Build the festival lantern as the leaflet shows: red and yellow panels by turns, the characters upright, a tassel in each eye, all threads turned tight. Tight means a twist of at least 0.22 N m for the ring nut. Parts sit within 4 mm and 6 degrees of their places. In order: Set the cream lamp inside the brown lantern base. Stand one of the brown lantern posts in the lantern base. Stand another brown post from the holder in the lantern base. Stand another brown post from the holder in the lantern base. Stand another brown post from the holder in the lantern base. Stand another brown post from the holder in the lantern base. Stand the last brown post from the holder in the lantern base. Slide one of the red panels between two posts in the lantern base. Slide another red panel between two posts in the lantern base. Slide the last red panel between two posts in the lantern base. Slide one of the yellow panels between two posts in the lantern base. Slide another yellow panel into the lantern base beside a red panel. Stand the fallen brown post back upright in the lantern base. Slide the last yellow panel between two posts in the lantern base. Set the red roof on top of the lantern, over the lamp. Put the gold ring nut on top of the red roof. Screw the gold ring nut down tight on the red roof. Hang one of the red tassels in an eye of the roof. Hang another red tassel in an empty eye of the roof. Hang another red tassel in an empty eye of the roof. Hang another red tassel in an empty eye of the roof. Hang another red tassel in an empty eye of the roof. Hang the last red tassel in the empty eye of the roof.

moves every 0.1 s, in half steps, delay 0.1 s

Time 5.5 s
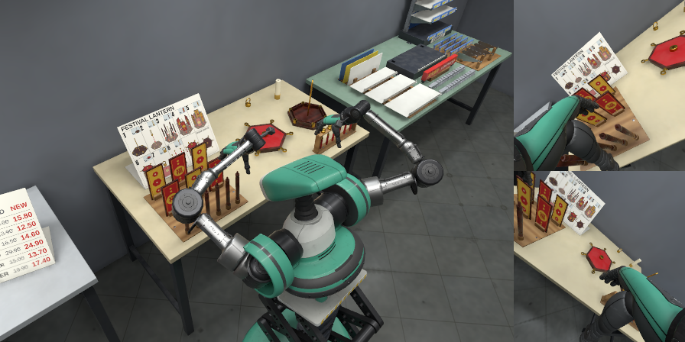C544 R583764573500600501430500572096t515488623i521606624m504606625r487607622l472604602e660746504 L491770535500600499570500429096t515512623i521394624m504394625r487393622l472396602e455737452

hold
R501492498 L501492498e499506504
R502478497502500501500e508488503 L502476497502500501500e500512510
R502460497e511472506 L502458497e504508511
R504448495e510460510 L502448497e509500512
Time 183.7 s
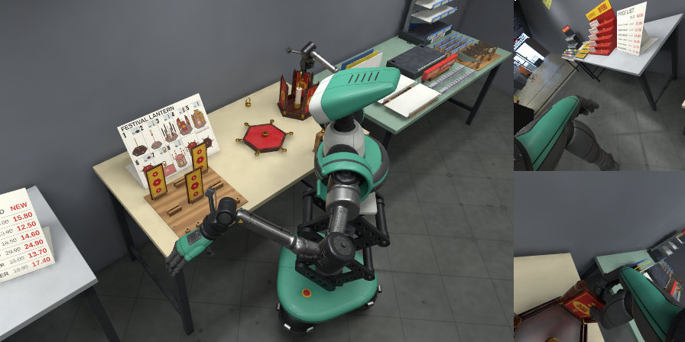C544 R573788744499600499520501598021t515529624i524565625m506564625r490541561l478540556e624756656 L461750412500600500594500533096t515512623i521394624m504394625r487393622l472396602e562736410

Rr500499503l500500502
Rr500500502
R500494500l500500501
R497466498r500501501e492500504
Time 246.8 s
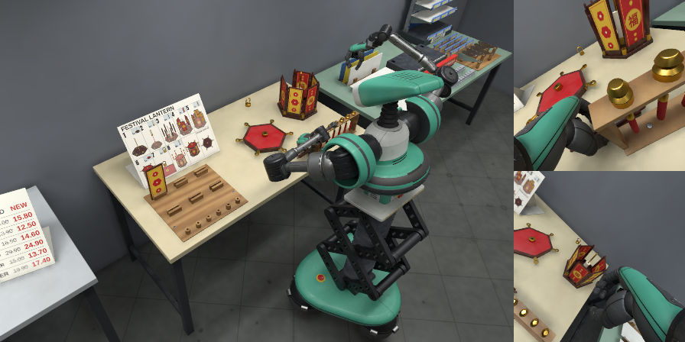C544 R624742686500600500422500562021t514528625i524565626m506565625r490540566l479539559e712729636 L576829628513598512566500425012t515467624i523441625m506441626r490460565l479461559e529775537

Li499506498r500500497l501499498
Lm499508496l500500498
Lr500500497l500500498
L500498500r500500497l500500498
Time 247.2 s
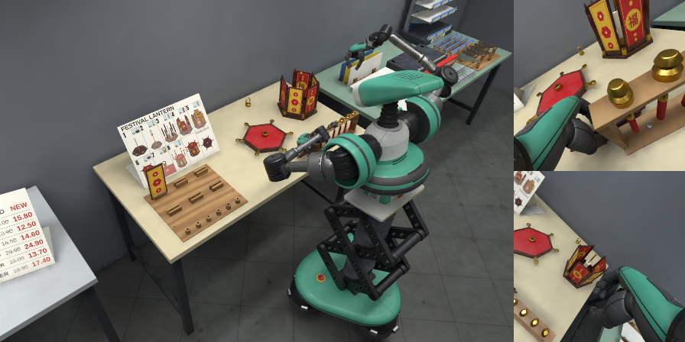C544 R624742686500600500422500562021t514528625i524565626m506565625r490540566l479539559e712729636 L576829628513598512566500425010t516466625i524442625m507441626r490460561l479460555e529775537

L498490503
L494476508r500499498l500499498
L491460511t500490497m500506498
L491448511t499500500i500499501m500501501r499499499l500499499
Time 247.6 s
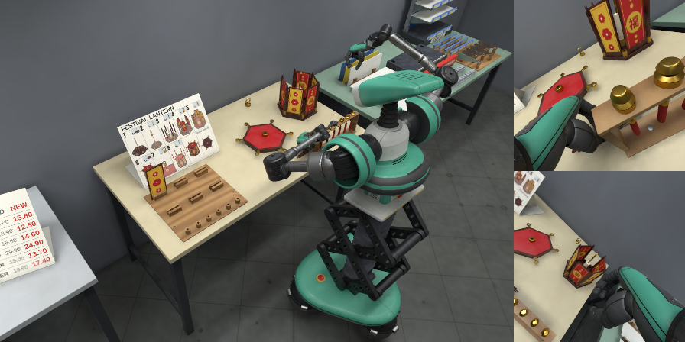C544 R624742686500600500422500562021t514528625i524565626m506565625r490540566l479539559e712729636 L575826629513598512566500425000t516458622i523446624m506445623r491460558l479460553e529774538

L491436511t500501500m500500501r499499500l500499500e490472510
L490432510t499505502i501498501m500498502r500501508l500502507e489468511
L491442508t499502502i501502501m500502501
L495458506m500503501
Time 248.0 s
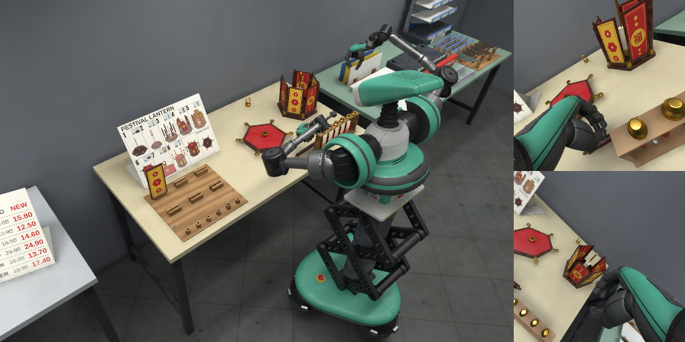C544 R624742686500600500422500562021t514528625i524565626m506565625r490540566l479539559e712729636 L573814631513598512566500425000t516458623i523445625m506446624r490459560l478460554e527769540

L496472505t500497500i500505500
L499486502t500498500i500502500m500501500
Lt501492497i499504498m500503498r500500499l501499499
L500498500t501487496i498506498m500506497r500500497l501499497
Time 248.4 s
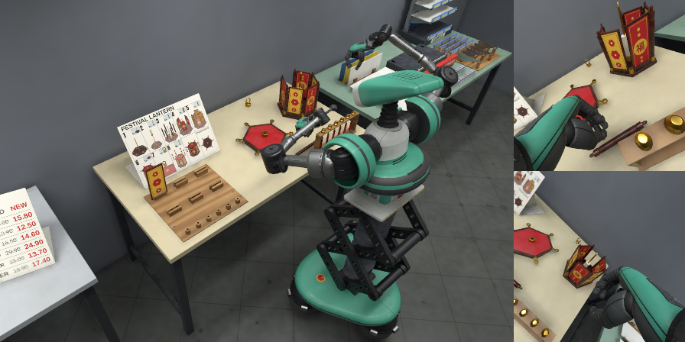C544 R624742686500600500422500562021t514528625i524565626m506565625r490540566l479539559e712729636 L572808632513598512566500425000t515459624i524448626m506449625r490460565l478461559e527766541

L500500500t501486495i498506498m500507497r500500498l501500498
L501508498t501492497i499503499m500503498
L500520497498498503500t500505500i501491501m500493500r500500501l500500501
L498528496498496503500t500516501i501486501m500486501r500500502l500500502
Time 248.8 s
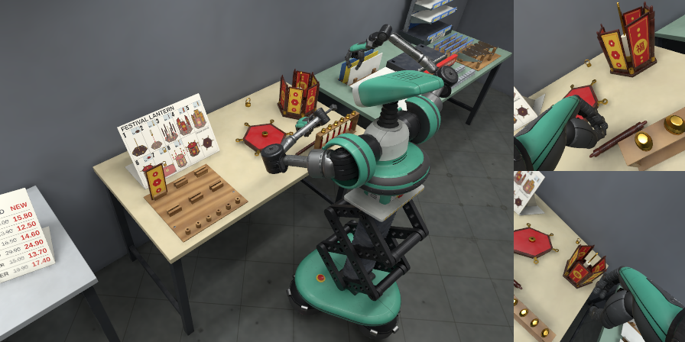C544 R624742686500600500422500562021t514528625i524565626m506565625r490540566l479539559e712729636 L572808632513598512566500425000t515456624i523449625m507450625r490460563l479461557e527767541

L500528497498496503500t500519501i501485500m500484501
L501528496496498502500i500490499m499488500r500500502l500500502
L500528497496498502500
L500528497498496503500
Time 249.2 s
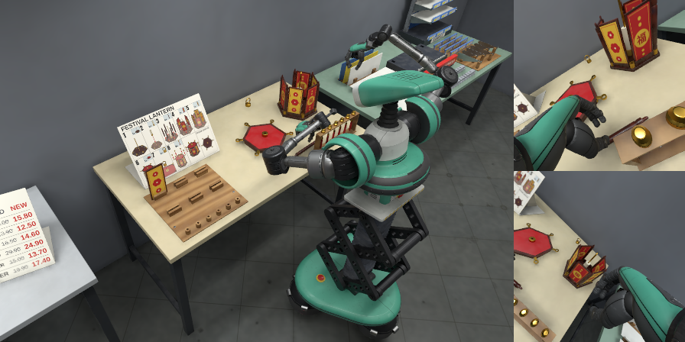C544 R624742686500600500422500562021t514528625i524565626m506565625r490540566l479539559e712729636 L572813632511599510567500426023t515472624i524434626m507435625r490460565l479461559e528769541

L501528496498496503500m500499500
L501528496496498505500
L500530497498498503500
L498530499499498502500e505504504
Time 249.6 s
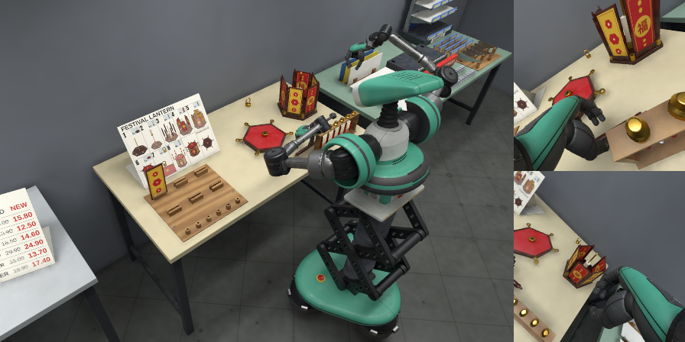C544 R624742686500600500422500562021t514528625i524565626m506565625r490540566l479539559e712729636 L572820631508599508569500428030t515476624i524431625m506431625r491460566l479461560e530771542

L498530499
L498528499
L501528498
L501522498
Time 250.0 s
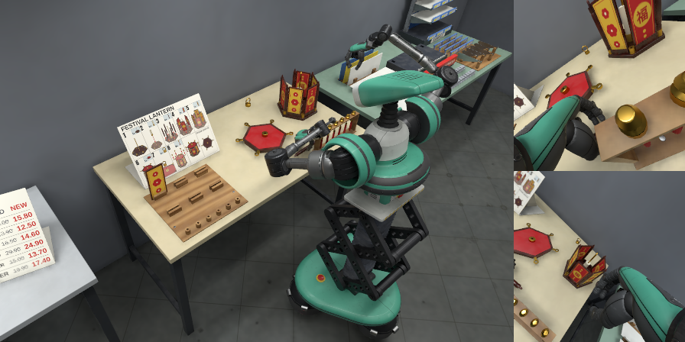C544 R624742686500600500422500562021t514528625i524565626m506565625r490540566l479539559e712729636 L572826630507599507570500428030t515476624i524431625m506431625r491460566l479461560e531773542

L500514500
L500506500
hold
hold
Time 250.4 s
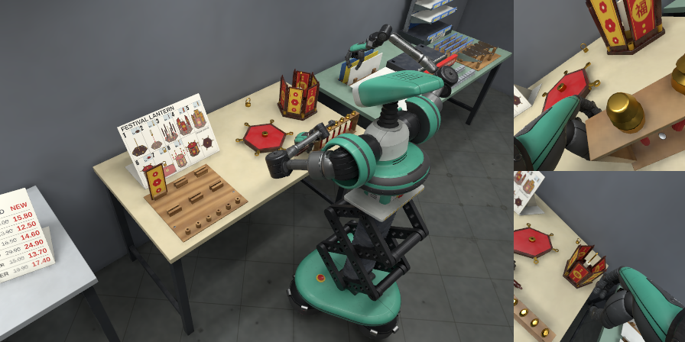C544 R624742686500600500422500562021t514528625i524565626m506565625r490540566l479539559e712729636 L572830630507599507570500428030t515476624i524431625m506431624r491460566l479461560e531774541

Lt500496500i500503500m500502501
Lt500495500i500504500m500503501
Lm500504501
Lt500496500i500504500m500504500
Lt499496500i500504500m500505500
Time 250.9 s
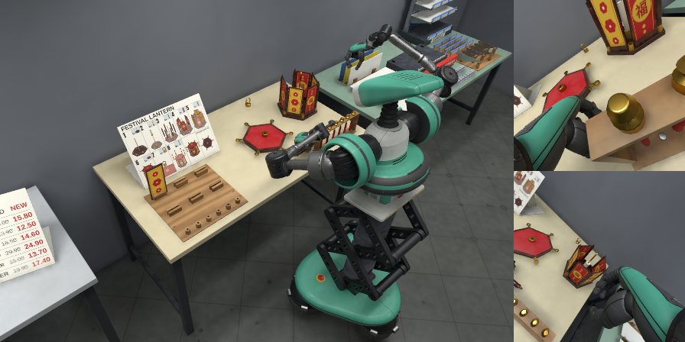C544 R624742686500600500422500562021t514528625i524565626m506565625r490540566l479539559e712729636 L572830631507599507570500428023t516472624i524435625m506434625r491460566l479461560e531774541

Lt499496500i500504500m500505500
Lt500496500i500504500
Lt500501500i500504500m500504500
Lt500498499i499500500m501500500
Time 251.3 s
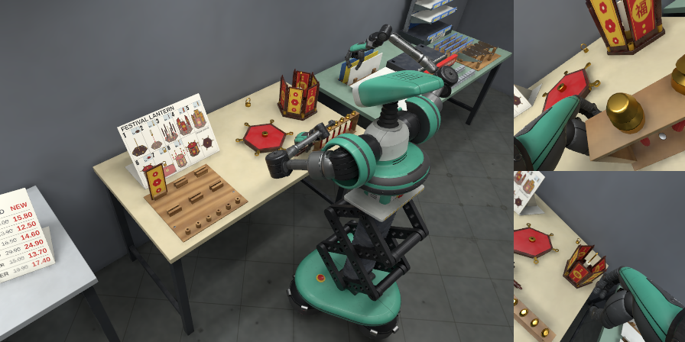C544 R624742686500600500422500562021t514528625i524565626m506565625r490540566l479539559e712729636 L572830631507599507570500428015t515468625i524439625m506439625r491460566l479461560e531774541

Lt501492498i499501499m500501499r500499498l500500499
Lt501487497i499503499m500502499r500500497l500500497
Lt501488497i499505499m499503499l501500497
Li499506498m500505499r500500497
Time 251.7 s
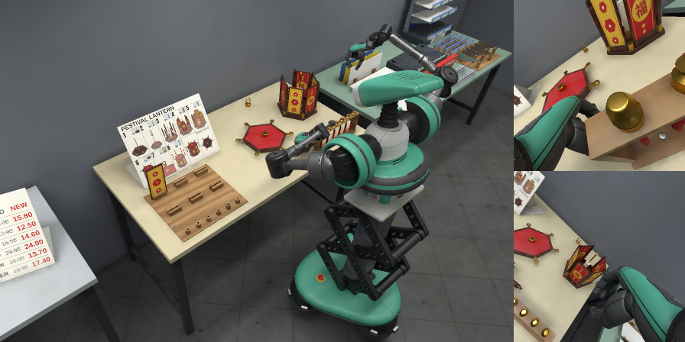C544 R624742686500600500422500562021t514528625i524565626m506565625r490540566l479539559e712729636 L572830630507599507570500428013t515467624i523439625m506439624r491460565l479461559e531774541

Lr500500497l501499497
hold
Lr499500497l500500498
Lr499500497l500500498
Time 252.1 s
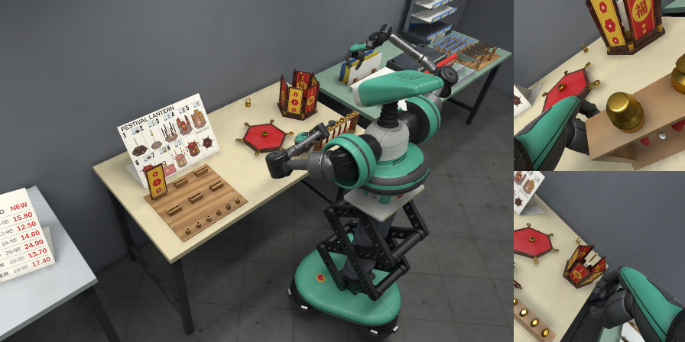C544 R624742686500600500422500562021t514528625i524565626m506565625r490540566l479539559e712729636 L572830630507599507570500428012t515466624i523439625m507439625r491460561l479460555e531774541

L501498498
L501486498r500499498l500499498
L499470502
L496448505
